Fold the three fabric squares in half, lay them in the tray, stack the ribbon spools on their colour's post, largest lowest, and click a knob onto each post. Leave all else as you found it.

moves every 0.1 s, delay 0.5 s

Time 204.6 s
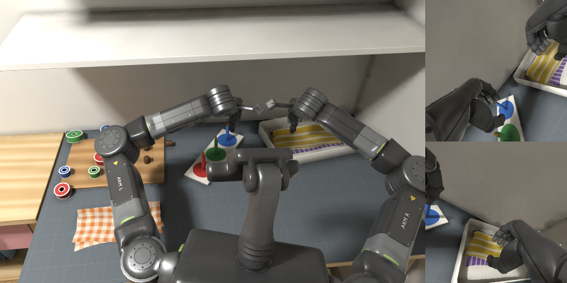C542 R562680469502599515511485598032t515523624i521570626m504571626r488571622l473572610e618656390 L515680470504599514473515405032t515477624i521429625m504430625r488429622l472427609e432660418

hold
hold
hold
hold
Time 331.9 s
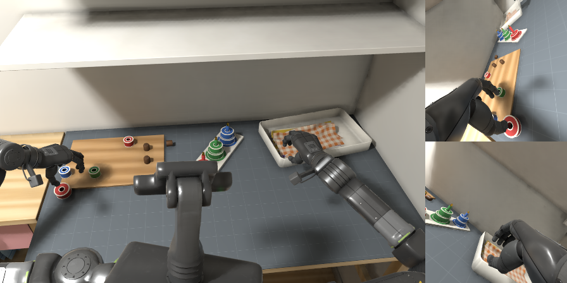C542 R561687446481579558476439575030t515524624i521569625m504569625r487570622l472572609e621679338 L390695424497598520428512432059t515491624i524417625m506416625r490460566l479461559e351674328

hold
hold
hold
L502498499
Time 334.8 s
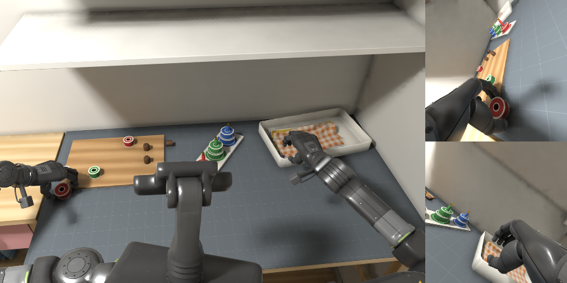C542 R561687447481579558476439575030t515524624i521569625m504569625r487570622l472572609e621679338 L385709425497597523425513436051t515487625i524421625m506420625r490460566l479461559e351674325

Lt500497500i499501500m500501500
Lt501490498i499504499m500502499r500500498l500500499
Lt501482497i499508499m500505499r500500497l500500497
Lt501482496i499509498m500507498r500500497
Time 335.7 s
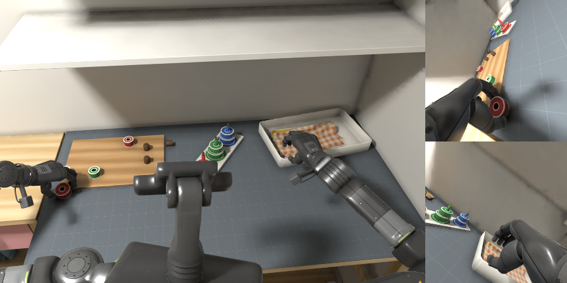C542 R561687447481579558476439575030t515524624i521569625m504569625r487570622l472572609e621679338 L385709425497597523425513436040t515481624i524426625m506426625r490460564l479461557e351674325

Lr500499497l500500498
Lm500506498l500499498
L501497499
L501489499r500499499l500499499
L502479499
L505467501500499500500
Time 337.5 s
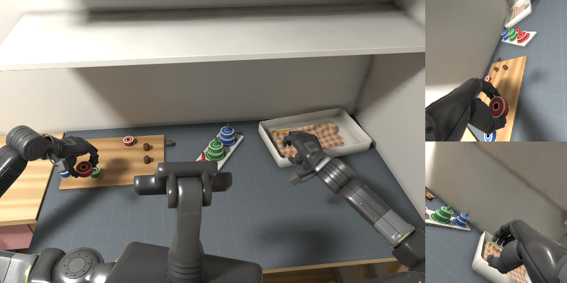C542 R561688447481579558476439575030t515524624i521569625m504569625r487570622l472572609e621680338 L409689431495599511440506420040t515482624i524427625m506427625r489458556l478458551e352673354

L549493511498489498500
L549494511498489498500t501487498i499507499m500505499
L550494511498489499500
L549494511499489499500m500506498
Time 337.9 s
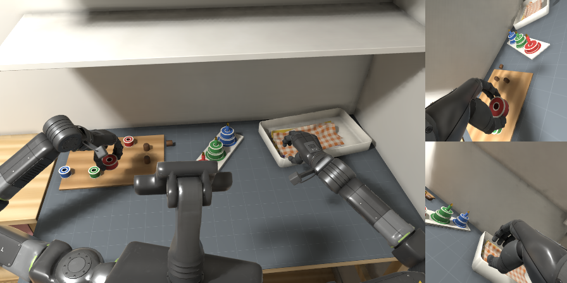C542 R561687447481579558476439575030t515524624i521569625m504569625r487570622l472572609e621679337 L428686436496600506453504412040t515482624i524427626m506427625r490457556l478458551e360672375

L549495510499490499500
L549497510500491498500e545488532
L550498509500492499500
L549498509500492499500
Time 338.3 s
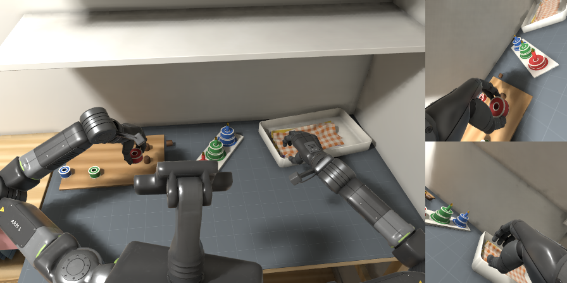C542 R561687447481579558476439575030t515524624i521569625m504569625r487570622l472572609e621679337 L447684441498600502467502406040t515482625i524427626m506427625r490457556l478458551e374669394

L549499508500493500500t502487498
L549503508500494500500
L547506507500495500500
L538506505500496499500t501487498
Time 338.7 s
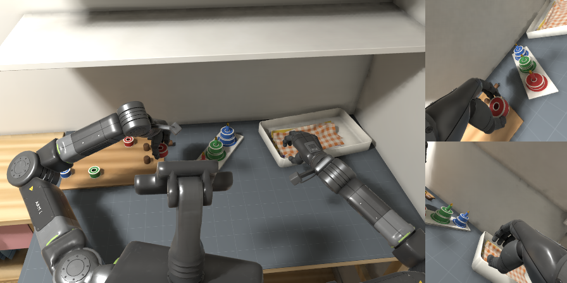C542 R561688447481579558476439575030t515524624i521569625m504569625r487570622l472572609e621680337 L466683445499600501480501402040t515482625i524427626m506427625r490457556l478458551e391665407

L526504503501497499500e526498506
L512502501e513497502
hold
L499499499
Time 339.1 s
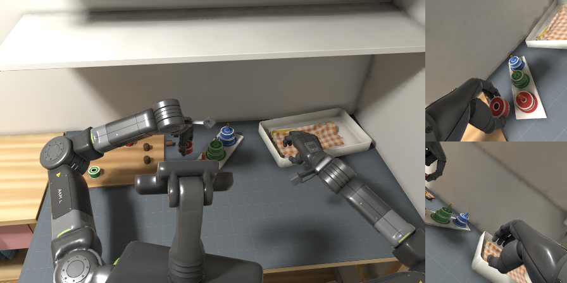C542 R561687447481579558476439575030t515524624i521569625m504569625r487570622l472572609e621680337 L485684448499600500489500401040t516482625i524427626m506427625r490457556l478458551e410662415

hold
hold
hold
hold
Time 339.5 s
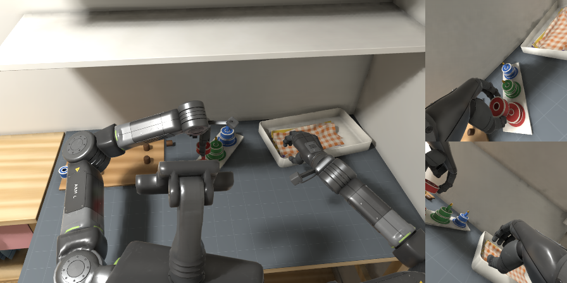C542 R561687447481579558476439575030t515524624i521569625m504569625r487570622l472572609e621679337 L494685450500600501492500400040t516482625i524427626m506427625r490457556l478458551e417661416

L498498499
hold
L498499499
L498499499
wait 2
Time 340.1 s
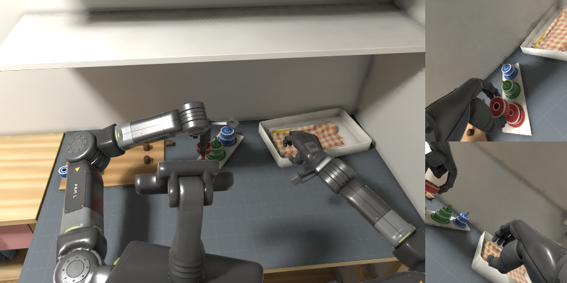C542 R561687447481579558476439575030t515524624i521569625m504569625r487570622l472572609e621679337 L494685450500600501492501400040t516482625i524427626m506427625r490457556l478458551e417661416

L499500499
L498502500499499500500
L498505500
L498506500
L499506499
L499505499
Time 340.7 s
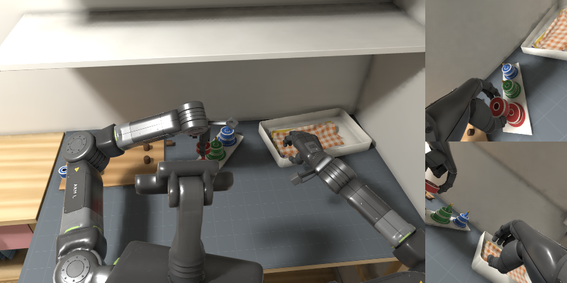C542 R561687447481579558476439575030t515524624i521569625m504569625r487570622l472572609e621679337 L494685450500600501492501400040t516482625i524427626m506427625r490457556l478458551e416662416

L499505499
L499505499
L499505499
L498505499
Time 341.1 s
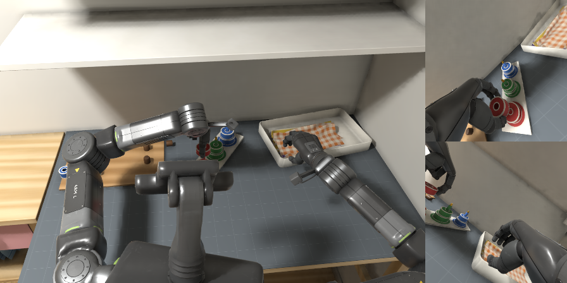C542 R561687447481579558476439575030t515524624i521569625m504569625r487570622l472572609e621679337 L493688450500600500493500400040t516482625i524427626m506427625r490457556l478458551e416663416

L498506500
L499506500
L499505499
L499505499
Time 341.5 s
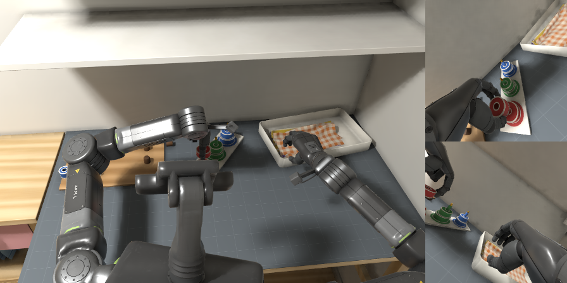C542 R561687447481579558476439575030t515524624i521569625m504569625r487570622l472572609e621679337 L494690450500600500493500400040t516482625i524427626m506427625r490457556l478458551e416664416

L499505499
L499506499
L499505499t500487498
L499505499
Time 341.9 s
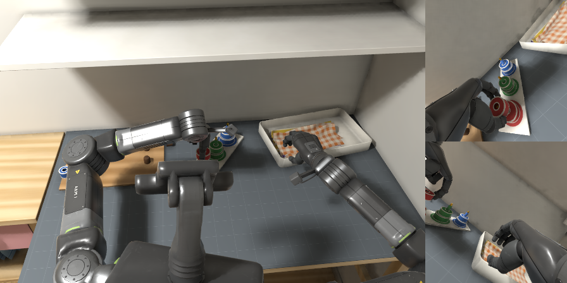C542 R561687447481579558476439575030t515524624i521569625m504569625r487570622l472572609e621679337 L493693450500600500493500400040t516482625i524427626m506427625r490457556l478458551e415666416

L499505499
L499506499
L499506500
L499505500
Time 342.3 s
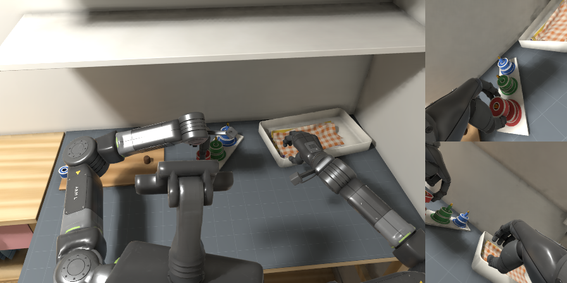C542 R561687447481579558476439575030t515524624i521569625m504569625r487570622l472572609e621679337 L493695450500600500493500400040t516482625i524427626m506427625r490457556l478458551e415667416

L499505499
L499505499
L499506499
L499506499
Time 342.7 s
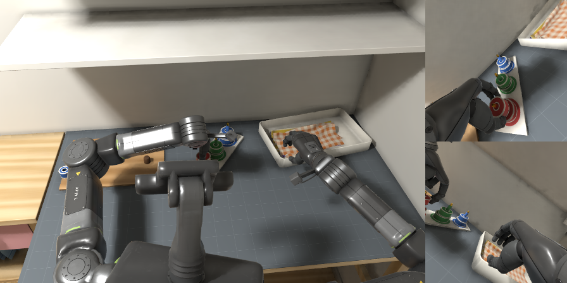C542 R561687447481579558476439575030t515524624i521569625m504569625r487570622l472572609e621679337 L493698450500600500493500400040t515482625i524427626m506427625r490457556l478458551e415669416

L499505499
L499504499
hold
hold
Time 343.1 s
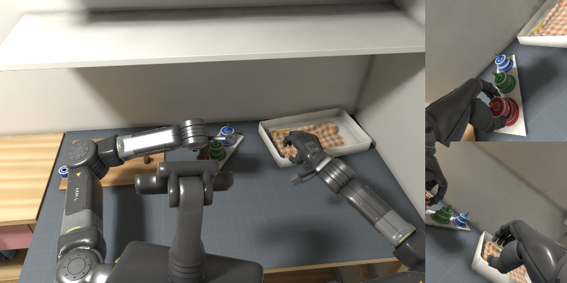C542 R561687447481579558476439575030t515524624i521569625m504569625r487570622l472572609e621679337 L493700450500600500493500400040t515482625i524427626m506427625r490457556l478458551e415670416

Li498507499m500505499
Lt500494499i499503499m500502499
Lt500501500i501500500m500499500
Lt500501500i501499500
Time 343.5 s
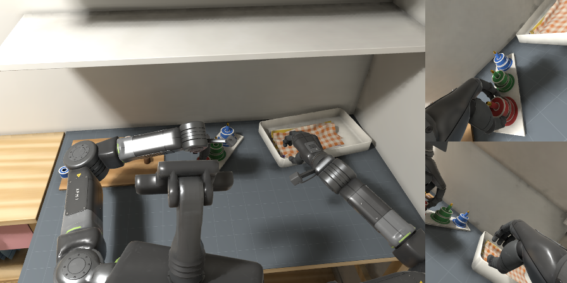C542 R561687447481579558476439575030t515524624i521569625m504569625r487570622l472572609e621679337 L493702450500600500493500400040t515482625i524427626m506427625r490457556l478458551e414671416

Lt500502500i500498500m500499500
Lt500502500i500498500m500498500
Lt500503500i500497500m500496500
Lt500502500i500497500m500497500r500500501
Lt500501500i499497500r500501502l500500503
Lt500499500r500502506l501502505
Lr500501503l501503506
L499495500r500501506
L499489499r500501505l500500502
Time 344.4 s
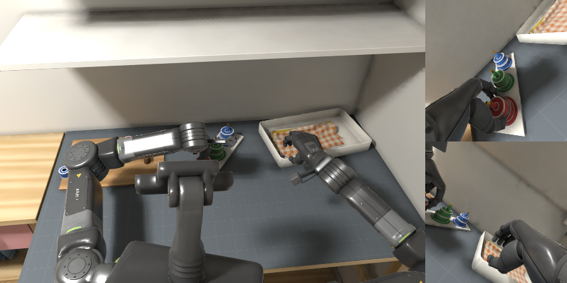C542 R561688447481579558476439575030t515524624i521569625m504569625r487570622l472572609e621679337 L493702450500600500493500400048t515486625i525423626m506422625r490457556l478458551e414671417

L499480499r500502503l500500502e502488500
L499474499i500501500r500500502e502484499
L499469499r500500501
L499468499
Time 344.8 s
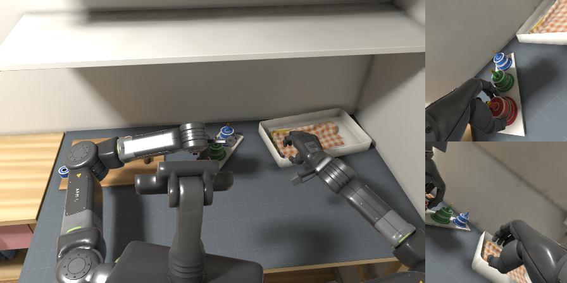C542 R561687447481579558476439575030t515524624i521569625m504569625r487570622l472572609e621679337 L493702450500600500493500400049t515485625i524421626m506422625r490459561l479461557e414671417

L499473499
L498480500
L499489500
L499494499
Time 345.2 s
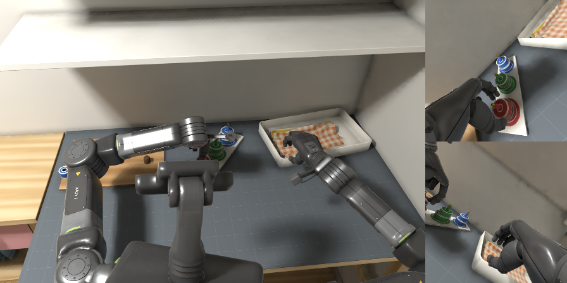C542 R561687447481579558476439575030t515524624i521569625m504569625r487570622l472572609e621679337 L493695450500600500493500400049t515485625i524422626m506422625r490460565l478461559e415666416

hold
hold
hold
L490498503
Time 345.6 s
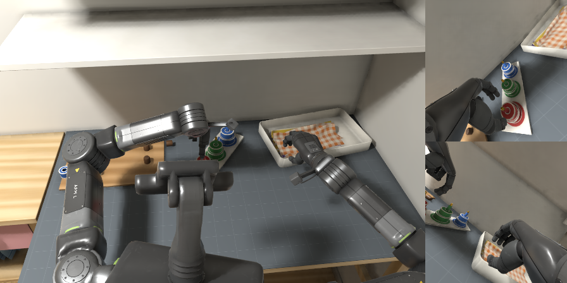C542 R561688447481579558476439575030t515524624i521569625m504569625r487570622l472572609e621679337 L493686450500600500493500400048t515485625i524422626m506422625r490460566l478461559e416662416

L480496507
L465494512
L457494516500501500500
L451496519e462504488
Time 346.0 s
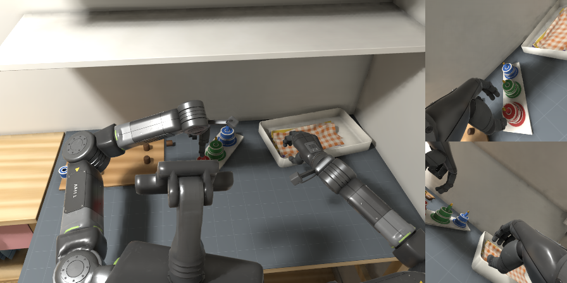C542 R561687447481579558476439575030t515524624i521569625m504569625r487570622l472572609e621679337 L493685450500600500493500400048t515485625i524422626m506422625r490460566l478461559e417662416

L451498520e464504487
L451500521e466506486
L452501521e470508486
L452503521e472508486
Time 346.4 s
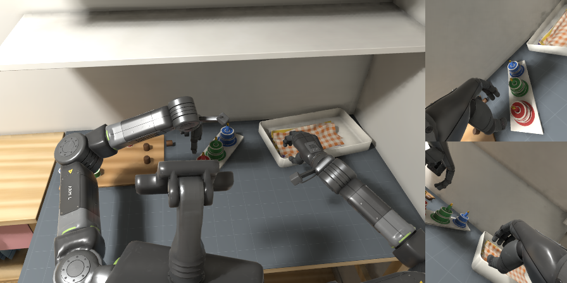C542 R561687447481579558476439575030t515524624i521569625m504569625r487570622l472572609e621679337 L483684454500600500493500400048t515485625i524422626m506422625r490460566l478461559e408663414

L453504522
L454507522
L454507523
L454509522
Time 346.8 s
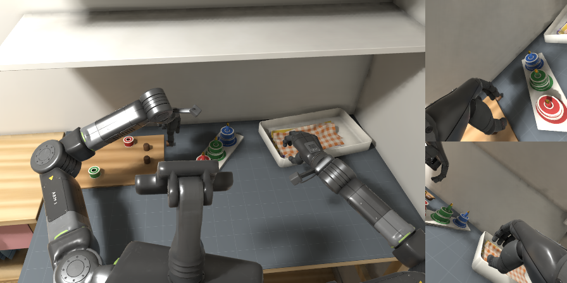C542 R561687447481579558476439575030t515524624i521569625m504569625r487570622l472572609e621679337 L465684462500600500492500400048t515485625i524422626m506422625r490460566l478461559e395665409

L454511522
L457517520
L461522518e486509489
L471522513
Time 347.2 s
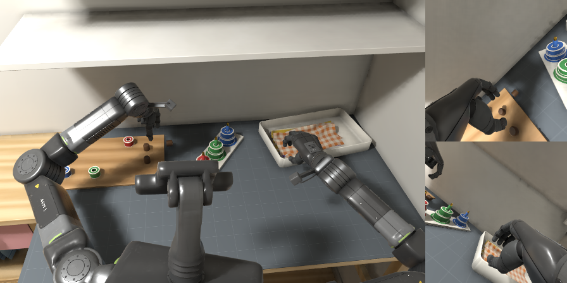C542 R561687447481579558476439575030t515524624i521569625m504569625r487570622l472572609e621680337 L447686471500600499492499400048t515485625i524422626m506422625r490460566l478461559e386668404

L481517509
L491510503
hold
L500499499
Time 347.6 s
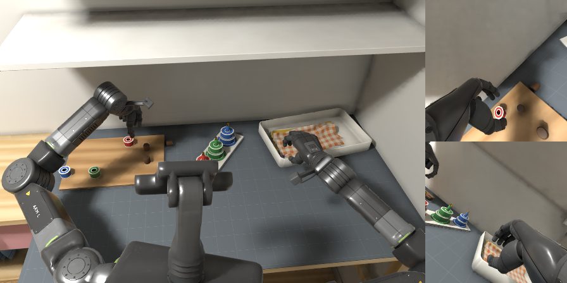C542 R561687447481579558476439575030t515524624i521569625m504569625r487570622l472572609e621679337 L431693479500600499492499400048t515485625i524422626m506422625r490460566l478461559e380672399

hold
hold
hold
hold
